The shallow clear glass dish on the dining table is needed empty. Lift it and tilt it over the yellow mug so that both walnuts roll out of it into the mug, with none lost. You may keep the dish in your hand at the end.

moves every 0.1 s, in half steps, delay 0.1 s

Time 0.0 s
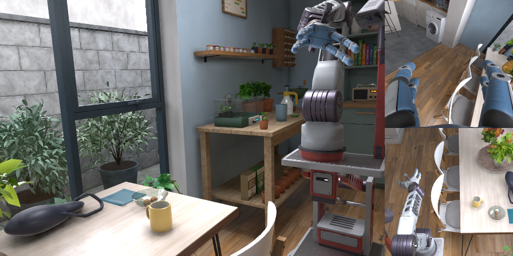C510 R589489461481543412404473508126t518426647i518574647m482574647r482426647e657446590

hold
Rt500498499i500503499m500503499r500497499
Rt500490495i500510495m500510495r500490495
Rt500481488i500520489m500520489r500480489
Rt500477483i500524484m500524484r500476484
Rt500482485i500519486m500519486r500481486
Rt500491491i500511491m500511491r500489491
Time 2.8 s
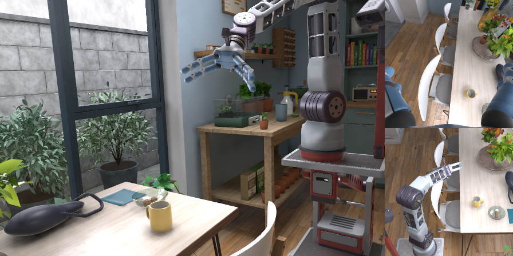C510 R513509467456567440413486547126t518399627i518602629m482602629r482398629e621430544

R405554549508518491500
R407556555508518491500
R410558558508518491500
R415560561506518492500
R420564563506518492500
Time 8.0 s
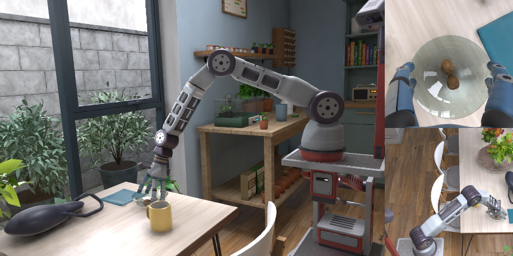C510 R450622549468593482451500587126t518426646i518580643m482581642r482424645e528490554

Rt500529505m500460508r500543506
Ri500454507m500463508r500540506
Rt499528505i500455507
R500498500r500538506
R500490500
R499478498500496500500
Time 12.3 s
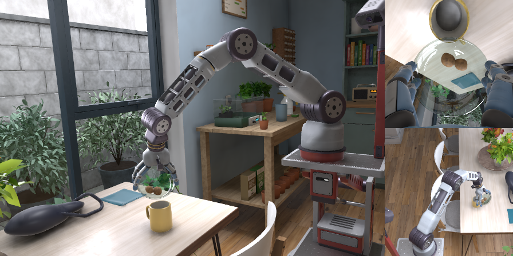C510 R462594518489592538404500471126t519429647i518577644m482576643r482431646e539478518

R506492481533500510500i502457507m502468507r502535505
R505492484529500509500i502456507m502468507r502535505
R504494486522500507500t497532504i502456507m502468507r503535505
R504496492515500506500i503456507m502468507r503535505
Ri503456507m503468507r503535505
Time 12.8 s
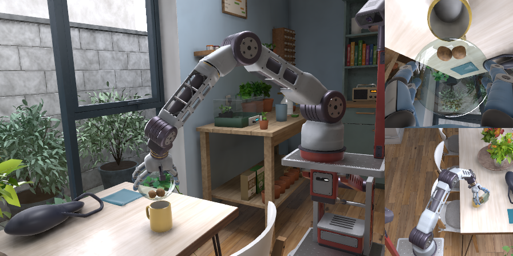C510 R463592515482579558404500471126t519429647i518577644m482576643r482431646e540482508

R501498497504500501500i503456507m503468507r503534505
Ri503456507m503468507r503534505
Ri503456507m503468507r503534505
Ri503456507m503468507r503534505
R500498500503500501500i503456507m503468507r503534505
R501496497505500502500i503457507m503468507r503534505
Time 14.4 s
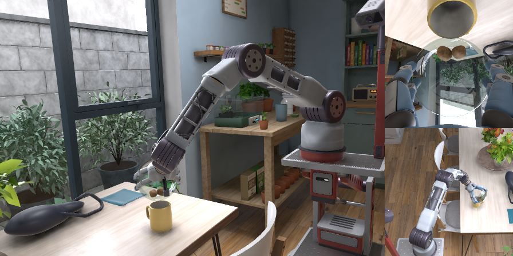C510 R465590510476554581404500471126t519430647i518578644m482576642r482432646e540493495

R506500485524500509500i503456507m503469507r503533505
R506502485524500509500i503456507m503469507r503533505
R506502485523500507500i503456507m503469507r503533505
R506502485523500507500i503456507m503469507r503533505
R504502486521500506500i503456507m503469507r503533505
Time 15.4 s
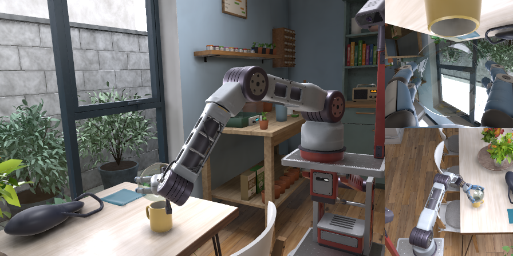C510 R467590505472523593404500471126t519430647i518578644m482576642r482432646e540510485

Ri503456507m503469507r503533505
Ri503456507m503469507r503533505
Ri503456507m503469507r503533505
R500498500496500499500i503456507m503469507r503533505
R500496500490500497500i503456507m503470507r503532505
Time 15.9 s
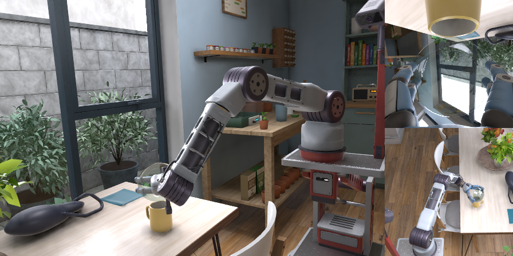C510 R467590505472524593404500471126t519430647i518578643m482576642r482432646e540510485

R498492501481500494500i503456507m503470507r503532505
R500490500473500490500i503456507m503470507r503532505
R500486500464500489500i503456507m503470507r503532505
R500488500463500490500i503456507m503470507r503532505
R498486501460500488500i503456507m503470507r503532505
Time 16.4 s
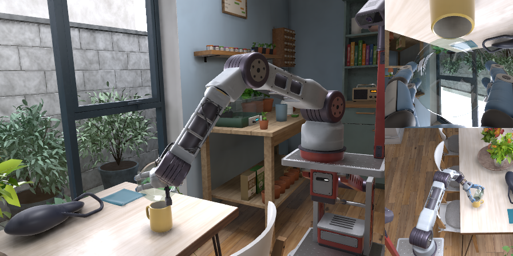C510 R467589504474545586404500471126t519430647i518578643m482576642r482432646e541500488

R498488501460500488500i503456507m503470507r503532505
R499484503460500488500i503456507m503470507r503532505
R500488500460500488500i503456507m503470507r503532505
R500486500460500488500i503456507m503470507r504532505
R498486501462500488500i503456507m503470507r504532505
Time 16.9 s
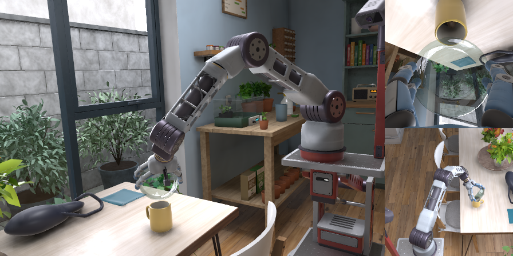C510 R467587504480573565404500471126t519430647i518578643m482576642r482432646e544484498

R499486503462500488500i503456507m503470507r504532505
R499488503462500488500i503456507m503470507r504532505
R499486503460500488500i503456507m503470507r504532505
R498486501460500488500i503456507m503470507r504532505
R499486503460500488500i503456507m503470507r504531505
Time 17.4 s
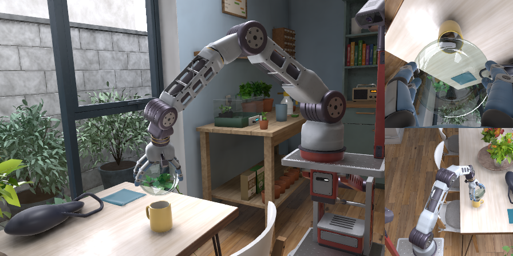C510 R467585504489592537404500471126t519430647i518578643m482576642r482432646e545474509

R499490503460500488500i503455507m503470507r504531505
R499488503460500488500i503455507m503470507r504531505
R499488503462500488500i503456507m503470507r504531505
R499488503462500488500i503455507m503470507r504531505
R499490504459500486500i503455507m503470507r504531505
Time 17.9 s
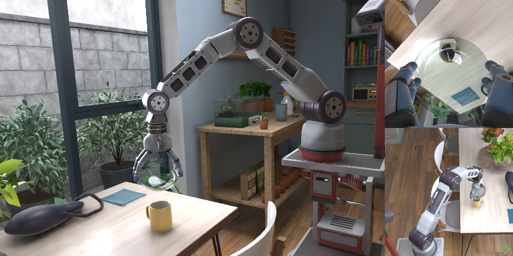C510 R467582503498600505404500471126t518430647i518578644m482576642r482432646e545469521

R499490504459500486500i503455507m503470507r504531505
R499492504462500488500i503455507m503470507r504531505
R501492502464500487500i503455507m503470507r504531505
R499492503466500488500i503455507m503470507r504531505
R499494503474500492500i503455507m503470507r504531505
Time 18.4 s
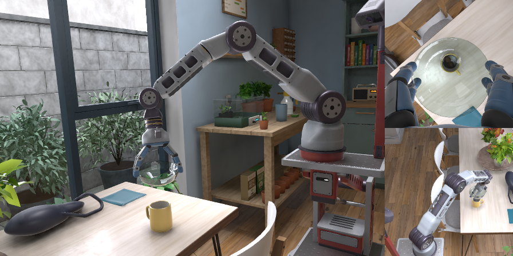C510 R467580503508596472404500471126t518430647i518578644m482576642r482432646e542470531

R501496502482500496500i503455507m503470507r503531505
Ri503454507m503470507r503531505
R500498500i503454507m503470507r503531505
Ri503454507m503470507r503531505
Ri503455507m503470507r503531505
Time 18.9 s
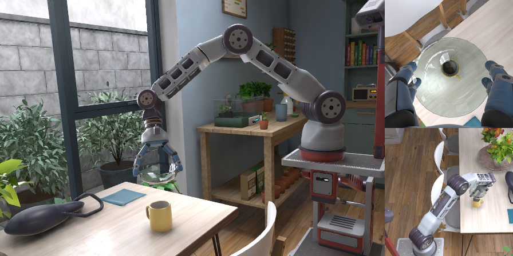C510 R467580502511592462404500471126t518430647i518578644m482576642r482432646e540472535

Ri503455507m503470507r503531505
Ri503454507m503471507r503531505
Rt498534504i503454507m503471507r503531505
Ri503454507m503470507r503531505
Ri503455507m503470507r503531505
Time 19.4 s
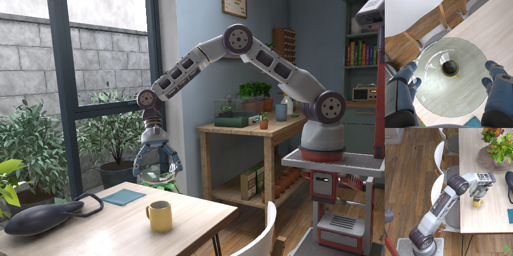C510 R467580502511592462404500471126t518430647i518578644m482576642r482432646e540472535

Ri503455507m503471507r503531505
Ri503454507m503471507r503531505
Ri503454507m503471507r503531505
Ri503454507m503471507r503531505
Ri503455507m503471507r503531505
Ri503455507m503471507r503531505
Ri503454507m503471507r503531505
Ri503454507m503471507r503531505
Ri503454507m503471507r503531505
Ri503455507m503471507r503530505
Ri503455507m503471507r503530505
Ri503454507m503471507r503530505
Ri503454507m503471507r503530505
Ri503454507m503471507r503530505
Ri503454507m503471507r503530505
Ri503454507m503471507r503530505
Ri503454507m503471507r503530505
Ri503454507m503471507r503530505
Ri503454507m503471507r503530505
Ri503454507m503471507r503530505
Ri503454507m503471507r503530505
Ri503454507m503471507r503530505
Ri503454507m503471507r503530505
Ri503454507m503471507r503530505
Ri503454507m503471507r503530505
Ri503454507m503471507r503530505
Ri503454507m503471507r503530505
Ri503454507m503471507r503530505
Ri503454507m503471507r503530505
Ri503454507m503471507r503530505
Ri503454507m503471507r503530505
Ri503454507m503471507r503530505
Ri503454507m503471507r503530505
Ri503454507m503471507r503530505
Ri503454507m503471507r503530505
Ri503454507m503471507r503530505
Ri503454507m503471507r503530505
Rt499535504i503454507m503471507r503530505
Ri503454507m503471507r503529505
Ri503454507m503471507r503529505
Ri503454507m503471507r503529505
Ri503454507m503471507r503529505
Ri503454507m503471507r503529505
Ri503454507m503471507r503529505
Ri503454507m503471507r503529505
Ri503454507m503471507r503529505
Ri503454507m503471507r503529505
Ri503454507m503471507r503529505
Ri503454507m503471507r503529505
Ri503454507m503471507r503529505
Ri503454507m503471507r503529505
Ri503454507m503471507r503529505
Ri503454507m503471507r503529505
Ri503453507m503471507r503529505
Ri503453507m503471507r503529505
Ri503454507m503471507r503529505
Ri503454507m503471507r503529505
Ri503454507m503471507r503529505
Ri503453507m503471507r503529505
Ri503453507m503471507r503529505
Ri503454507m503471507r503529505
Ri503454507m503471507r503529505
Ri503453507m503471507r503529505
Ri503453507m503471507r503529505
Ri503453507m503471507r503529505
Ri503454507m503471507r503529505
Rt498534504i503454507m503471507r503529505
Ri503453507m503471507r503529505
Ri503453507m503471507r503528505
Ri503453507m503471507r503528505
Ri503453507m503471507r503528505
Ri503453507m503471507r503528505
Ri503453507m503471507r503528505
Ri503453507m503471507r504528505
Ri503453507m503471507r504528505
Ri503453507m503471507r504528505
Ri503453507m503471507r504528505
Ri503453507m503471507r504528505
Ri503453507m503471507r504528505
Ri503453507m503471507r504528505
Ri504453507m503471507r504528505
Ri504453507m503471507r504528505
Ri504453507m503471507r504528505
Ri504453507m503471507r504528505
Ri504453507m503471507r504528505
Ri504453507m503471507r504528505
Ri504453507m503471507r504528505
Ri504453507m504471507r504528505
Ri504453507m504471507r504528505
Ri504453507m504471507r504528505
Ri504453507m504471507r504528505
Ri504453507m504471507r504528505
Ri504452507m504471507r504528505
Ri504452507m504471507r504528505
Ri504453507m504471507r504528505
Ri504453507m504471507r504528505
Ri504453507m504471507r504528505
Ri504452507m504472507r504528505
Ri504452507m504472507r504528505
Ri504453507m504472507r504528505
Ri504453507m504472507r504528505
Ri504453507m504472507r504528505
Ri504452507m504472507r504528505
Ri504452507m504472507r504528505
Ri504453507m504472507r504528505
Ri504453507m504472507r504528505
Ri504453507m504472507r504528505
Ri504452507m504472507r504528505
Ri504452507m504472507r504528505
Ri504453507m504472507r504528505
Ri504453507m504472507r504528505
Ri504453507m504472507r504528505
Ri504452507m504472507r504528505
Ri504452507m504472507r504528505
Ri504453507m504472507r504528505
Ri504453507m504472507r504528505
Ri504453507m504472507r504528505
Ri504452507m504472507r504528505
Ri504452507m504472507r504528505
Ri504453507m504472507r504528505
Ri504453507m504472507r504528505
Ri504453507m504472507r504528505
Ri504452507m504472507r504528505
Ri504452507m504472507r504528505
Ri504453507m504472507r504528505
Ri504453507m504472507r504528505
Ri504453507m504472507r504528505
Ri504453507m504472507r504528505
Ri504452507m504472507r504528505
Ri504452507m504472507r504528505
Ri504453507m504472507r504528505
Ri504453507m504472507r504528505
Ri504453507m504472507r504528505
Ri504453507m504472507r504528505
Ri505453507m504472507r504528505
Ri505453507m504472507r504528505
Ri505453507m504472507r504528505
Ri505453507m504472507r504528505
Ri505453507m504472507r504528505
Ri505453507m504472507r504528505
Ri505453507m504472507r504528505
Ri505453507m504472507r504528505
Ri505453507m504472507r504528505
Ri505453507m504472507r504528505
Ri505453507m504472507r504528505
Ri505453507m504472507r504528505
done
